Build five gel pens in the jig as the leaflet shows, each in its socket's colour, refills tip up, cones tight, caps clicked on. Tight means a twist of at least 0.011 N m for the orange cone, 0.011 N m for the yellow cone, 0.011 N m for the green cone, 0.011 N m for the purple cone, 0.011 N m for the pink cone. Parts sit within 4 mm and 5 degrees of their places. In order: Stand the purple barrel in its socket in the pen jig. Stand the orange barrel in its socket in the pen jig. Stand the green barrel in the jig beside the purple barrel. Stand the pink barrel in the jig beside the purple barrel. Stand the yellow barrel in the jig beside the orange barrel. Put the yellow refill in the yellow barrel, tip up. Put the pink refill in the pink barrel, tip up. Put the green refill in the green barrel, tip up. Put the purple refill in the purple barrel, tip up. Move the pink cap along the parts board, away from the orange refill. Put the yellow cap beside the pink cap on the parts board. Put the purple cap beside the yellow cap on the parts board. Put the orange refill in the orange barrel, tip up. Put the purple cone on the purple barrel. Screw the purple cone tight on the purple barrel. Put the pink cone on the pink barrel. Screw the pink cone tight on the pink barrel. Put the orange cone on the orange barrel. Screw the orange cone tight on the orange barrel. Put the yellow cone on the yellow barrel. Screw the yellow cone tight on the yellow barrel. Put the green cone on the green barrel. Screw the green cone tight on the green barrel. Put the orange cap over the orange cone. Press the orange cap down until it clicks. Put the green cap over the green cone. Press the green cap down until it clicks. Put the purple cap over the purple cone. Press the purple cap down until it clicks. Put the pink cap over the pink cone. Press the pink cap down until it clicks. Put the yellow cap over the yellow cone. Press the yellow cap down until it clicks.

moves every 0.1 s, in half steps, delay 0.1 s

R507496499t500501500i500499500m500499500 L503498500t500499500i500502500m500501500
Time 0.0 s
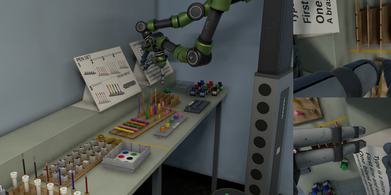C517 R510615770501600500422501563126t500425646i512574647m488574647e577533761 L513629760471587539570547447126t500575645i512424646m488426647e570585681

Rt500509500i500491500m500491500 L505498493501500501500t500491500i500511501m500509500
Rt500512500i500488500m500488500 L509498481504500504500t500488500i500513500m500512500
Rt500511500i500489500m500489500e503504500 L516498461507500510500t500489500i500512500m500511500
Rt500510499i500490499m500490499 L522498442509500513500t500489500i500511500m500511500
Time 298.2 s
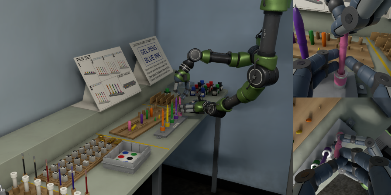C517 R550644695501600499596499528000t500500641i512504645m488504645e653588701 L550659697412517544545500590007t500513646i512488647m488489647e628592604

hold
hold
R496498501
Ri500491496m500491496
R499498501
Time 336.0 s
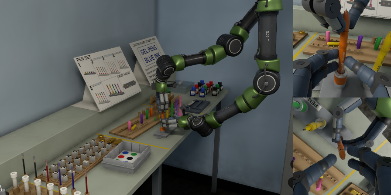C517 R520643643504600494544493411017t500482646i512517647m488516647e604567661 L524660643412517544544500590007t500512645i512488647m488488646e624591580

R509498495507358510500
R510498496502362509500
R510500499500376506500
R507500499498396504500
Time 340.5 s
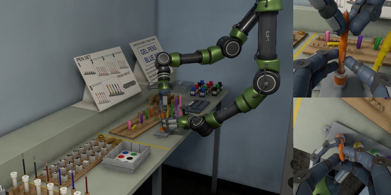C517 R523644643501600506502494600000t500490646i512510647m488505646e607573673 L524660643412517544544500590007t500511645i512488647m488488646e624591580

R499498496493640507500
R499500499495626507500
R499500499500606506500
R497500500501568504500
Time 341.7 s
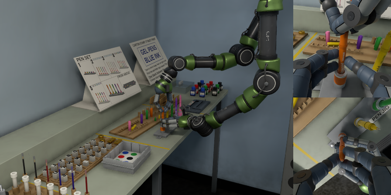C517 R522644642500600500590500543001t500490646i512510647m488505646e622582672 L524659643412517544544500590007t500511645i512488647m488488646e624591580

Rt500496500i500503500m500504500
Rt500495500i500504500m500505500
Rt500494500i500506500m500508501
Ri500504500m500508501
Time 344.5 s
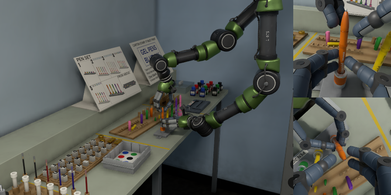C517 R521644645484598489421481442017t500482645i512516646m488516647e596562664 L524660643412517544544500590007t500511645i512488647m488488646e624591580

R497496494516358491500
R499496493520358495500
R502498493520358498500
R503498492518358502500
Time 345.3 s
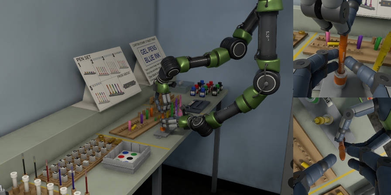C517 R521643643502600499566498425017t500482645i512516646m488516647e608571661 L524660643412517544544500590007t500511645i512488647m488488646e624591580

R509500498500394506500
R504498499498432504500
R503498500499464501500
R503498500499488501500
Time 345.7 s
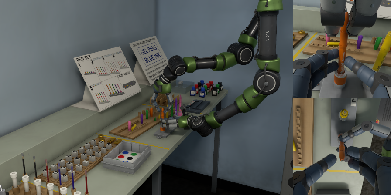C517 R521644642500600501596500472017t500482645i512516646m488516647e619579667 L524660643412517544544500590007t500511645i512488647m488488646e624591580

R503500500
hold
hold
R506500500t500505500i500496500m500495500 Lt500496499i500505498m500503499
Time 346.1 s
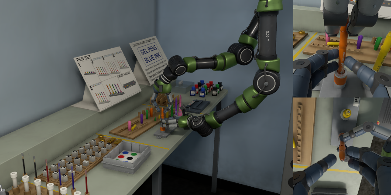C517 R521644642500600500597500475017t500482645i512516646m488516647e619580667 L524660643412517544544500590007t500511645i512488647m488488646e624591580

hold
Ri500496500m500495500
Rt500505500i500496500m500495500
Rt500505500i500496500m500495500
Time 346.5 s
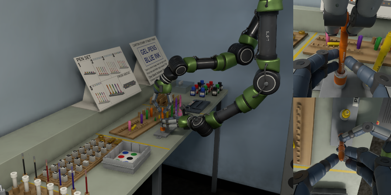C517 R522644642500600500597500475008t500487645i512512646m488512647e620580667 L524660643412517544544500590007t500512646i512488646m488488646e624591580

Rt500505500i500496500m500495500
Rt500499500i500501500m500494500
R503498500499506499500t500505497i500496498m500497498
R501498501499530499500t500510495i500492496m500494496
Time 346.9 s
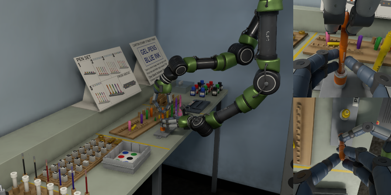C517 R522644642500600500597500475003t500489646i512511647m488506647e620580667 L524660643412517544544500590007t500512646i512488646m488488646e624591580

R500498503499562499500t500515493i500488495m500492495
R498496504500598500500t500513494
R497496506499624499500t500511495i500488495
R497496508496638496500
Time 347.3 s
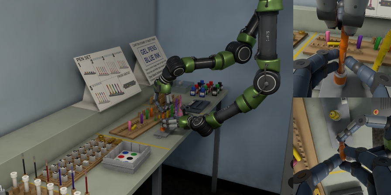C517 R521644642501600499586499448000t500493644i512511646m488501644e616577665 L524660643412517544544500590007t500512646i512488646m488488646e624591580

R497496508492644494500
R501496510487644495500
R504498510485644498500
R509498510483644499500
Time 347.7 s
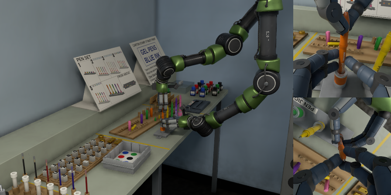C517 R520644643500600492511492401000t500493644i512510646m488501643e603566660 L524660643412517544544500590007t500512646i512488646m488488646e624591580

R511498509483644502500
R512498508484644506500
R513498505488642508500
R513498502493642507500
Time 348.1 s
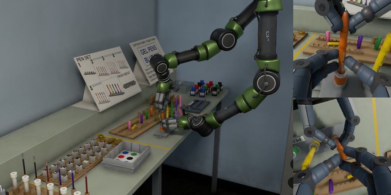C517 R521644645487598487434482427000t500493644i512511646m488501643e596561662 L524660643412517544544500590007t500512646i512488646m488488646e624591580

R513498499497644503500
R511496498499644496500
R510496496498644491500
R507496496496644487500i500486494
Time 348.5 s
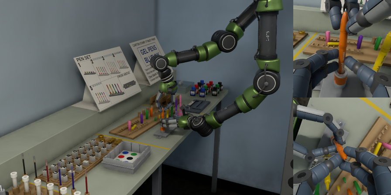C517 R523644645480598500402480500000t500493644i512511646m488501643e598563666 L524659643412517544544500590007t500512646i512488646m488488646e624591580

R504496496492644486500
R504496496489644485500
R504498496485642487500
R506498497483642491500 Lm500501500
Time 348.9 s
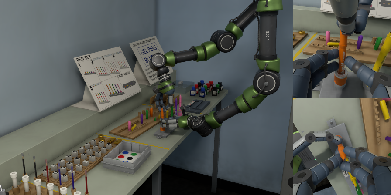C517 R523644644492599509434488574000t500493644i512511646m488501643e597564669 L524659643412517544544500590007t500512646i512488646m488488646e624591580

R503496497482644495500
R504496496486644499500
R502498496489644502500
R500498494494644503500
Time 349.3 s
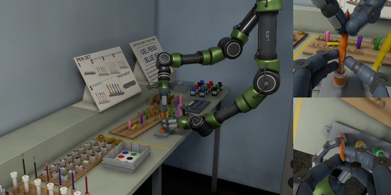C517 R523644643501600503510497599000t500493644i512511646m488501643e607573673 L524659643412517544544500590007t500512646i512488646m488488647e624591580

R497498494497642503500 L501500499
R499498496498628504500
R499500499501606504500
R500500500501570504500
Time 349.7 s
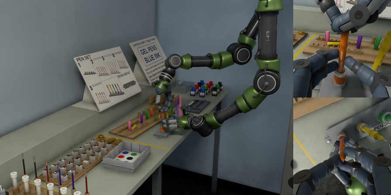C517 R523644642502600500573499568000t500493644i512510646m488501643e619580673 L524660643412517544545500590007t500511646i512488646m488488647e624591580

hold
hold
hold
hold
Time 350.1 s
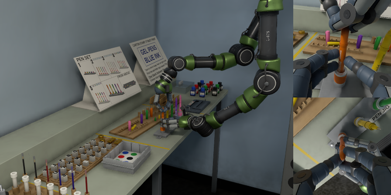C517 R522644642500600499590500543000t500493644i512510646m488501643e622582672 L524660643412517544545500590006t500511645i512488646m488488647e624591580

Rt500507497i500489496m500497499 Lt500497499i500503499
Rt500502499i500496499m500499500 Lt500499500i500501500m500501500
Rt500499500i500501500m500501500 Lt500501500i500499500m500499500
Rt500498500i500503500m500502500 Lt500502500i500498500m500498500
Rt500498500i500504500m500504500 Lt500503500i500496500m500496500
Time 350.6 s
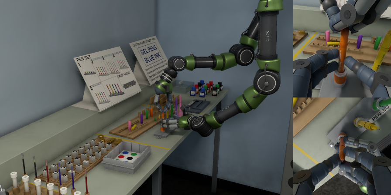C517 R523644642500600500590500543000t500491645i512510646m488501644e622582672 L524660643412517544544500590008t500512646i512487647m488487647e624591580

Rt500497500i500504500m500505500 Lt500504500i500495500m500495500
Rt500493500i500506500m500510502 Lt500506500
Ri500503500m500511502
Rm500509502
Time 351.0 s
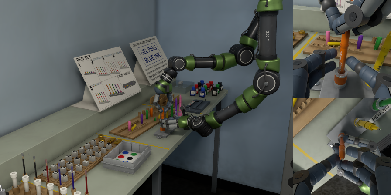C517 R523644642500600500590500543006t500487645i512515646m488506644e622582672 L524660643412517544544500590016t500516646i512483647m488483647e624591580

Rt500498501m500506502 Lt500501500
hold
R503496500m500502501
R503492500 L507498499
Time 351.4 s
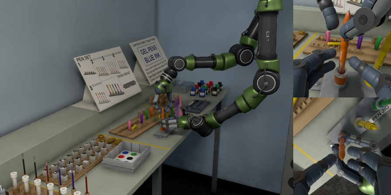C517 R523644642500600500590500543017t500482645i512517646m488515647e622582672 L524660643412517544544500590020t500519646i512482647m488482647e624591580

R503470500 L523498490
R503448506500500503500 L543498485
R501428534498502513500 L560500497
R504428570496506522500 L566498521
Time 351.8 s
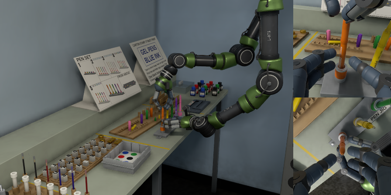C517 R522639642499600500590501543017t500482646i512517646m488516647e622582672 L528660641412517544544500590020t500519646i512482647m488482647e627591579

R502458612496508522500 L560498554
R498494640498510518500 L546498574
R496528656501512513500 L514498571
R493548658502512509500 L485500555
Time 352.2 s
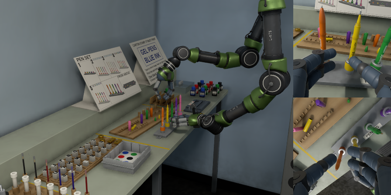C517 R522633660487599498591512539017t500482646i512517646m488516647e630586678 L537659649412517543544500590020t500519646i512482647m488482647e629590574

R495568648504512502500 L464500535
R494586633503510494500 L462500524
R496604602504506483500 L475498514
R497614571502502476500
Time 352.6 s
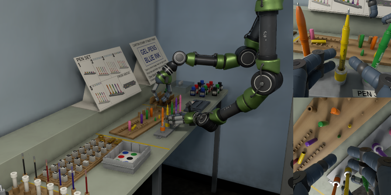C517 R521643683486599500593513534017t500483646i512517646m488516647e631586684 L532660655412517544544500590020t500519646i512482647m488482647e623591577

R500604538501500477500
R502582517499500484500
R501548504 L501498499
hold
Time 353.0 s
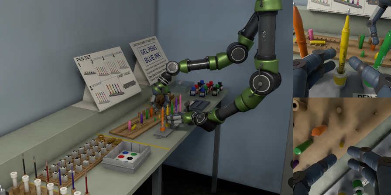C517 R520662692500600500594500533017t500483646i512517646m488516647e621582688 L530660656412517544544500590020t500519646i512482647m488482647e622591578

hold
hold
hold
hold
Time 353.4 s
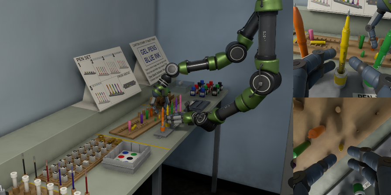C517 R520663692500600500595500533017t500483646i512517646m488516647e619581688 L531660656412517544544500590020t500519646i512482647m488482647e622591578

hold
hold
R500498500
hold
hold
R501500499
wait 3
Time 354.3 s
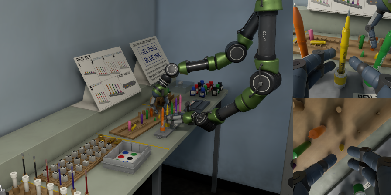C517 R520664692500600500595500533017t500483646i512517646m488516647e619581688 L530660656412517544544500590020t500519646i512482647m488482647e622591578

R503512500
R501528501
R501540501
R501538501
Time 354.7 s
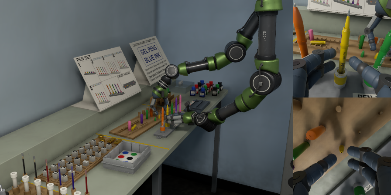C517 R520666692500600500595500533017t500483646i512517646m488516647e618580688 L530660656412517544544500590020t500519646i512482647m488482647e622591578

R503526500
hold
R503502500500500500500
hold
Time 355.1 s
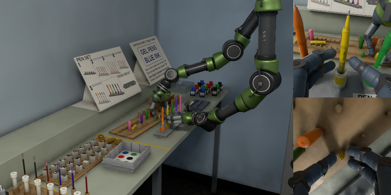C517 R520671692500600500595500533017t500483646i512517646m488516647e615579689 L530660656412517544544500590020t500519646i512482647m488482647e622591578

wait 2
Rt500505500i500495500m500495500 Lt500494500i500505500m500506500
hold
Rt500505500m500495500 Lt500494500i500505500
Rt500505500i500495500m500494500 Lt500494500i500505500m500506500
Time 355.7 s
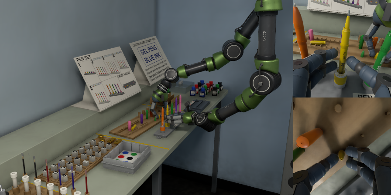C517 R520671692500600500594500533009t500486646i512513647m488512647e615578689 L530660656412517544544500590012t500515646i512486647m488486647e622591578

Rt500505500i500495500m500495500 Lt500494500i500505500m500506500
Rt500505500i500495500m500494500 Lt500499500i500503500m500503500
Rt500501500i500499500m500497500 Lt500497498i500502498m500502498
Rt500503498i500499499m500499499 Li500502498m500502498
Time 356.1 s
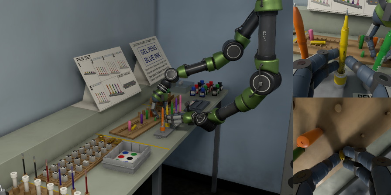C517 R520671692500600500594500533002t500490646i512510647m488507647e615578689 L530660656412517544544500590008t500513647i512488648m488489648e622591578

Li500501499
Ri500498499
R503490500t500502499
R503476500
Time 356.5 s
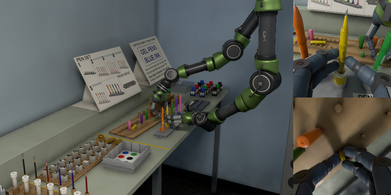C517 R520671692500600500594500533001t500490645i512511647m488506646e615578689 L530660656412517544544500590007t500512646i512487647m488488647e622591578

R503460500
R501452499
R501446499507490505500
R503442497521472514500
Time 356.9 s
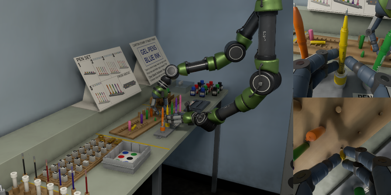C517 R520665692500600500594500533001t500490645i512511647m488506646e618580688 L530660656412517544544500590007t500512646i512487647m488488647e622591578

R504436496541448524500
R509436495559426532500
R510436493576408536500
R510438493586400535500
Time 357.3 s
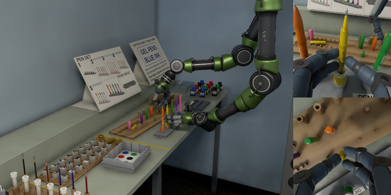C517 R520654692483596522580501560001t500490645i512511647m488506646e627585686 L530660656412517544544500590007t500512646i512487647m488488647e622591578

R509440495592396532500
R506444497595396530500t500501500i500497499
R506446497597398525500
R506446500598398524500
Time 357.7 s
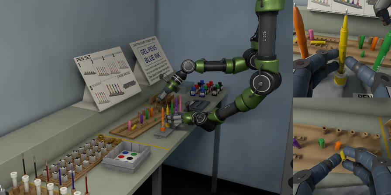C517 R520644692445570545535470589001t500491645i512510647m488506646e642589683 L530660656412517544544500590007t500512646i512487647m488488647e622591578

R507446499600400520500
R508446500601400519500
R507448496603400517500
R507450493603400514500
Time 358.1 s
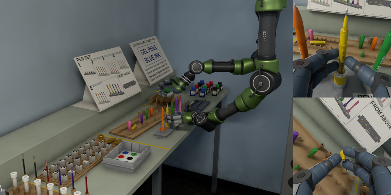C517 R520634692413537534493424565001t500490645i512510647m488506646e652591683 L530660656412517544544500590007t500512646i512487647m488488647e622591578

R509452486603400514500
R509454481603402512500
R510462472604400510500
R510470464604400507500
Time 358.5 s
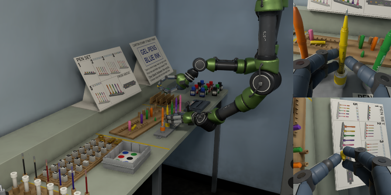C517 R521626689402520495480402502001t500490645i512510647m488506646e658592684 L530660656412517544544500590007t500512646i512487647m488488647e622591578

R512480459602400504500
R510490455600400503500
R509496454600398500500
R511504452599396499500
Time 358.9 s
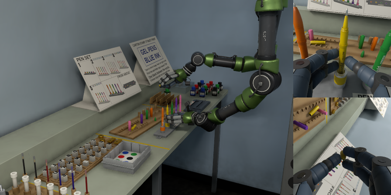C517 R523623681417533455501420440001t500490645i512510647m488506646e656591684 L530660656412517544544500590007t500512646i512487647m488488647e622591578

R508508452598394497500 Li500503499
R509512451596394496500
R508514449595392494500
R509514448595392494500
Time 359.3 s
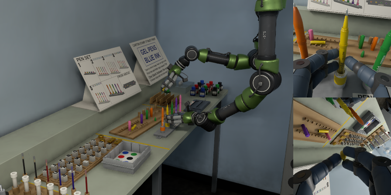C517 R525625673451565442546462419001t500490645i512510647m488506646e647590684 L530660656412517544544500590007t500512646i512487647m488488647e622591578

R509514445592390494500
R512518443591388493500
R511518441585390492500
R511518441578396491500
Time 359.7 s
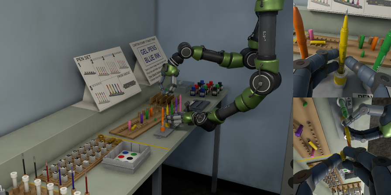C517 R527629664486593466588496454001t500490645i512510647m488506646e637588682 L530660656412517544544500590007t500512646i512487647m488488647e622591578

R511522450563416491500
R510528464543442493500
R507528480524468497500
hold
